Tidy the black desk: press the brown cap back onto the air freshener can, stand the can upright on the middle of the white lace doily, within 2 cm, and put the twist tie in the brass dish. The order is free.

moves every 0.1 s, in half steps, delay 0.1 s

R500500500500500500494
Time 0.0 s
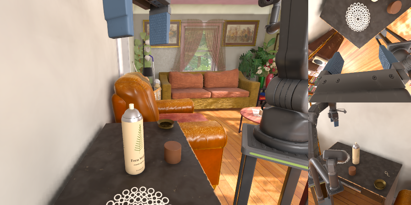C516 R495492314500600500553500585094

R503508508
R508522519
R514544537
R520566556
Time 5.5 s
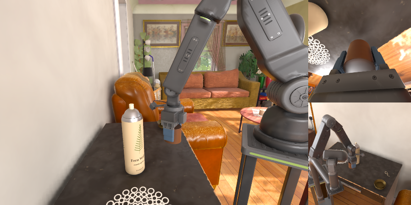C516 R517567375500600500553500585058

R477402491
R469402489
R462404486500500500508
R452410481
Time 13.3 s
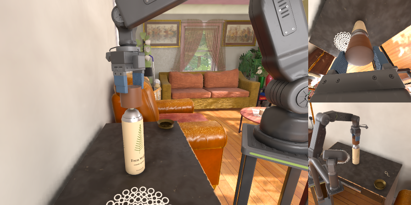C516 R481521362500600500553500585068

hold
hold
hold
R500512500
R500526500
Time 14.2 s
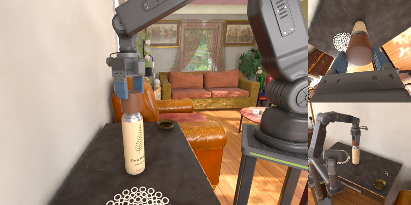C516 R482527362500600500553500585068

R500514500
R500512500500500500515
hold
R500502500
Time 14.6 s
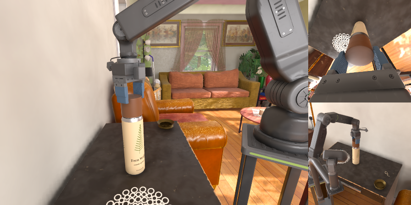C516 R481530362500600500553500585068

hold
hold
hold
hold
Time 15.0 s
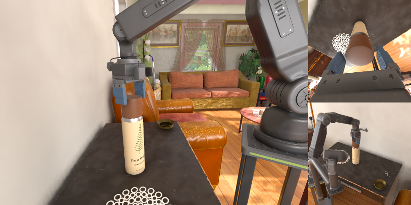C516 R482530362500600500553500585083

hold
R500512500
R500524500
R500534500
R500534500
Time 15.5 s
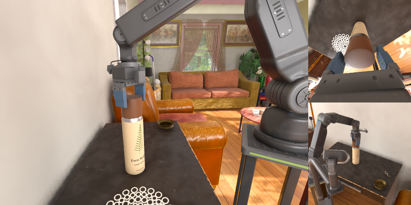C516 R482534362500600500553500585083

R500534500
R500534500
R500534500
R500534500
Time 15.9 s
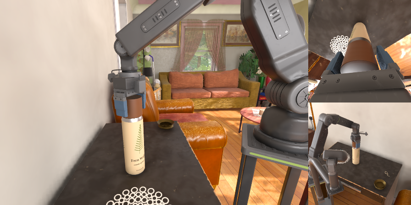C516 R481541362500600500553500585083

R502534500
R504534500
R506544499
R508552499
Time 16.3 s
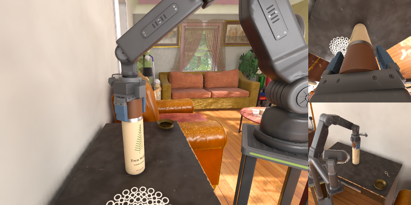C516 R481543362499600500553500585083

R508554499
hold
hold
R506536499
R504518500
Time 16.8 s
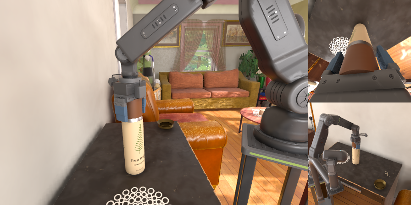C516 R481543362500600500553500585083

R502502500
R500488500500500500483
R500486500
hold
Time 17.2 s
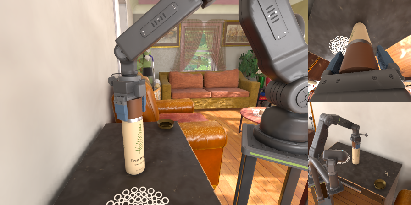C516 R481541362500600500553500585083

hold
hold
hold
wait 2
R500492500
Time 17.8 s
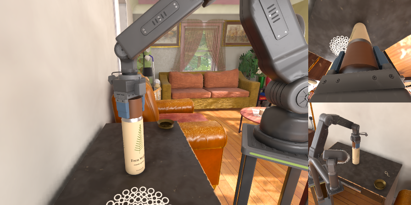C516 R482541362500600500553500585068

R500484500
R500480500
R500482500
hold
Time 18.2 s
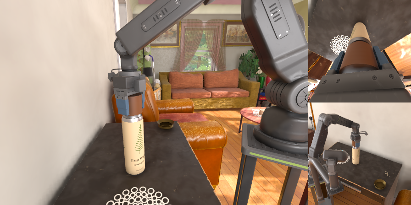C516 R482537362500600500553500585068

R500496500
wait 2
R500486500
R500474500
R500466500
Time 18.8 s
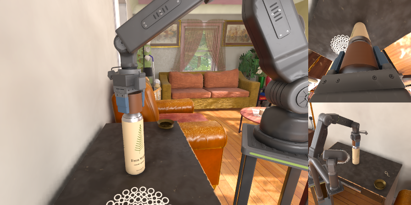C516 R482535362500600500553500585068

R500470500
R500480500
hold
hold
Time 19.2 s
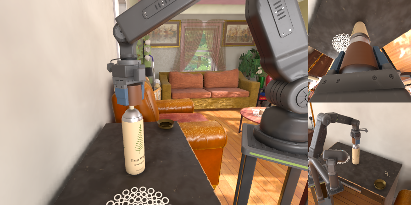C516 R482530362500600500553500585068

hold
R500514500
R500526502
R500536502
R500536500
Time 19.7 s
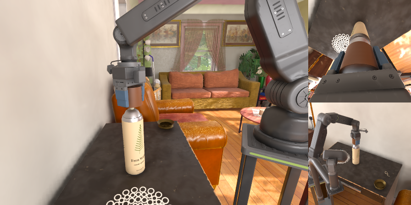C516 R481535362500600500553500585068

R500530500
R500522500
R500516500
R500512500500500500515
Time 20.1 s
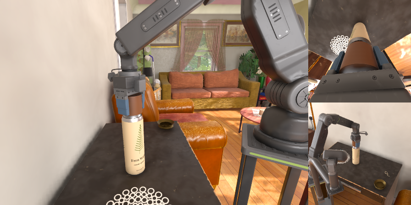C516 R482540362500600500553500585068

hold
R500502500
hold
hold
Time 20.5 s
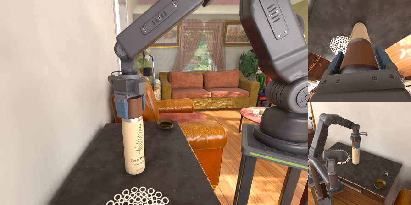C516 R482541362500600500553500585083

hold
R500510500
R502520498
R502528498
R504532500
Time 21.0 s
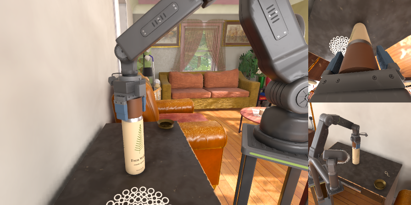C516 R482543362500600500553500585083

R504542500
R506550499
R506552499
hold
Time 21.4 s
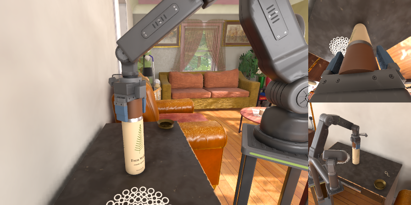C516 R481543362499600500553500585083

hold
R506532499
R504516500500500498511
R502498500
R500486500
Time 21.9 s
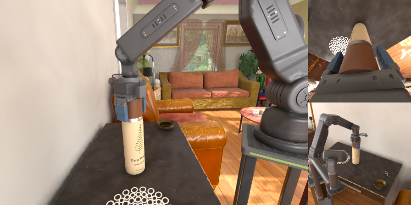C516 R482543362500600500553500585083

R498484500
hold
hold
hold
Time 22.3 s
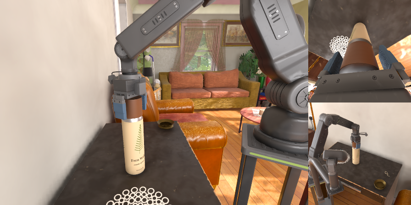C516 R482541362500600500553500585094

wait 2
R500498500502494504500
R502494500505488507500
R502492498508480515500
R504490498510474521500
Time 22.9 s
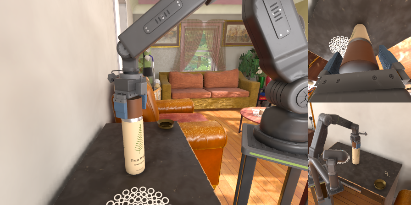C516 R482540362494600503546500589094

R504490500511470525500
R504490500511470527500
R504492500509472529500
R504492500508474531500
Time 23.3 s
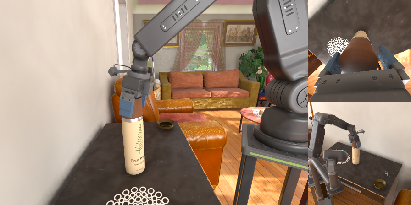C516 R483538362471595507524500597094

R506492501508476531500
R506492501506478534500
R506494499506484536500
R504498502504488538500
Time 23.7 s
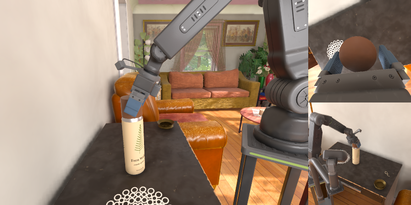C516 R484536362448585505510500600094

R504500500505494540500
R504502502505498540500
R504506498503500540500
R500510500503500542500
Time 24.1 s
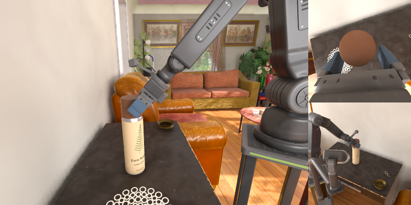C516 R485537362428569506508500600094

R498516500503500542500
R496520500503500542500
R492526501503500542500
R488530501505500542500
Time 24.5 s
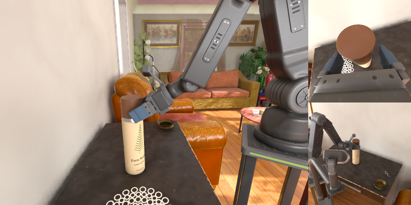C516 R484541362411545507508500600094

R482536502505500542500
R478540502503500540500
R478536502502500532500
R484528502503500524500
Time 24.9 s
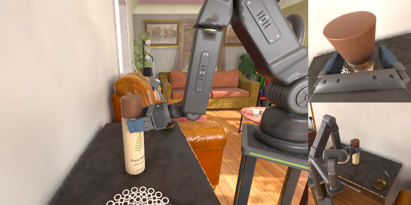C516 R480550362402518508508500600094

R490514499502500514500
hold
R498500500
R500500500500500500475
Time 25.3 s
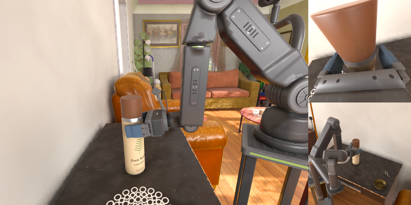C516 R479551362401514508508500600094

hold
hold
hold
hold
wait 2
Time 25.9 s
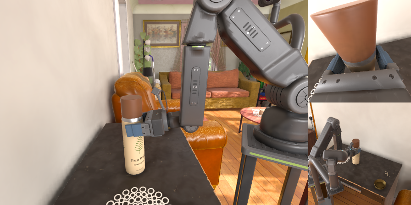C516 R479551362401514508508500600070

R500500500500500500497
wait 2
R500488500500498500500
R500476496500492500500
R500466478500486500500
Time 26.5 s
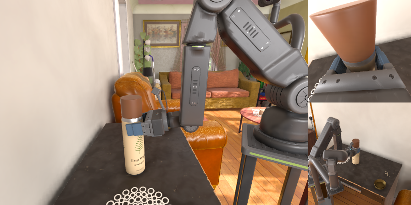C516 R479549362401514505505500600070

R501464454500480500500
R502474425500476500500
R504486407500474502500
R506496397500472502500
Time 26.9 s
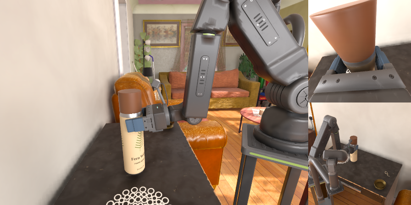C516 R479544351401514492492500600070

R510498396500472500500
R515498398500474500500
R519500399500476500500
R520504409500482502500
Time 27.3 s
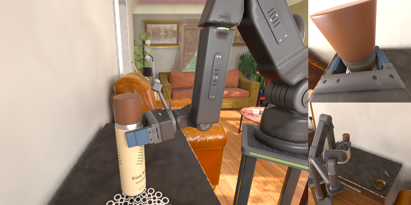C516 R482544329405514473473500596070

R517510424500488502500
R512520448500492500500
R505528473
R501528492
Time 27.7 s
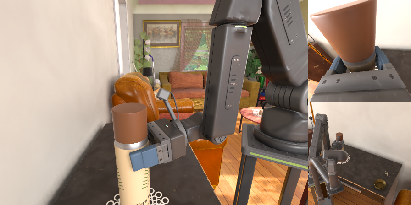C516 R485547316407514466465500594070

R500520498
R500510502
hold
hold
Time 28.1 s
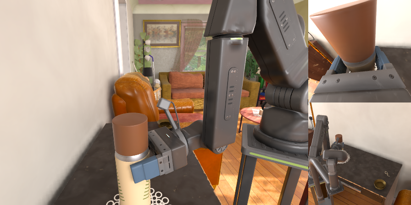C516 R485551315407514465465500594070

hold
R500502500500500500524
hold
hold
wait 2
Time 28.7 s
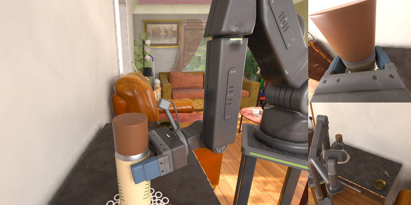C516 R485551315407514466465500594084

hold
hold
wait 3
R500482500
R500462500502500498500
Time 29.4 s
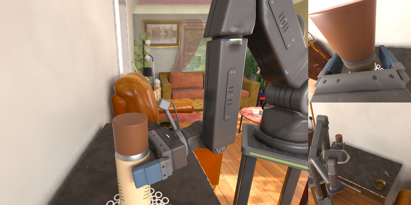C516 R485550315407514465465500594094

R500438500503500494500
R500422500505500489500
R500414500508500481500
R500414500509500473500
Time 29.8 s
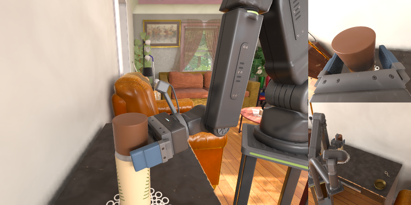C516 R485535315409522466465500594094

R502414502510500467500
R502416504512502464500
R502422518514506462500
R502430538514510462500
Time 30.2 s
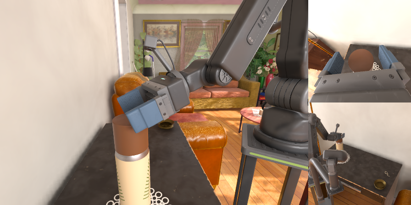C516 R485518316416546471467500594094

R498452573510518467500
R493478599509526469500
R491504614507526469500
R491520618506522467500
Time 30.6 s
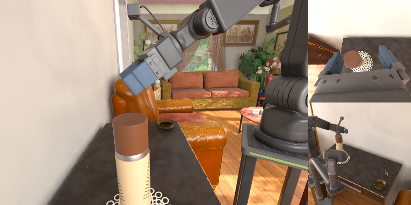C516 R484511331425564484480500598094

R491534616504514465500
R493546612506506465460
R494556605506494465460
R495562599506484465460
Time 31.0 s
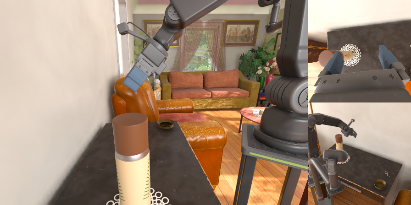C516 R482519357444582492486500599094

R497564597506480467500
R497564597508478467460
R495562597509478469464
R495562597511478471500
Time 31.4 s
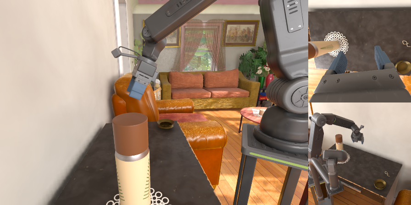C516 R482531375464593489472500596065

R495562597511476473500
R495562597513474472500
R495560597513474474500
R495560597513474474500
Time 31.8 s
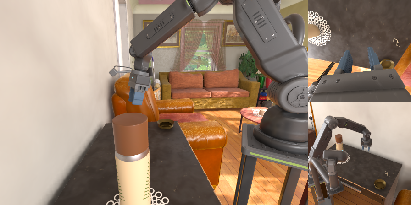C516 R480543395485599492455500590043

R495560597514474478500
R493560597512472485500
R491558598509470491500
R491560596504470498500
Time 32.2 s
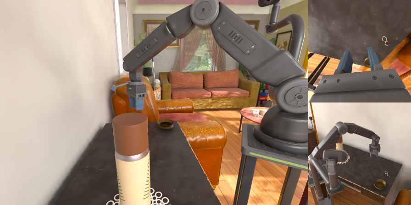C516 R479557418500600499436501577043

R489560596502470500500
R489560596500470502500
R489562594500476502500
R490566588500482502500
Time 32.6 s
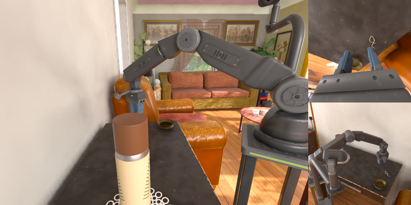C516 R477570438500600499422501563043

R491578565502488500500
R495586543502492500500
R496576521
R497554508500500502500
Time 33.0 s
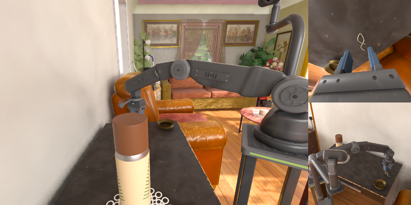C516 R476586448501600500418501557043

R496526500
hold
R500500500
R500500500
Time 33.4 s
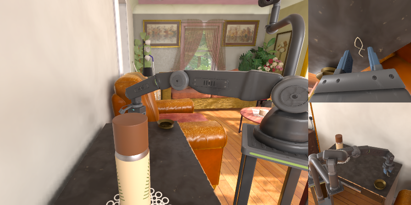C516 R475590448500600500418500558043

hold
R500506500
R500518500500502500500
R500528500500504500479
R500530500
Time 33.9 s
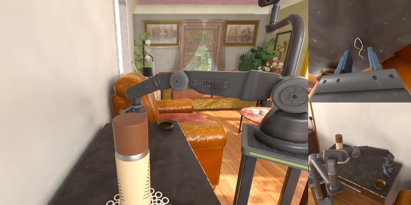C516 R475593448500600500419500559043

R500522500
R500510500
hold
hold
